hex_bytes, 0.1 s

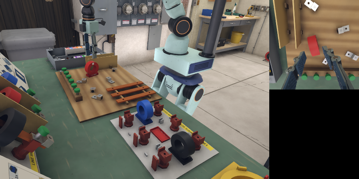R -235 342 1025, 0 100 0, 73 0 -69, 52. Base. Camera 491, 3 48 87, 100 -5 0

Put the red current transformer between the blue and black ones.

7FD7FB8148008008009FC800800800
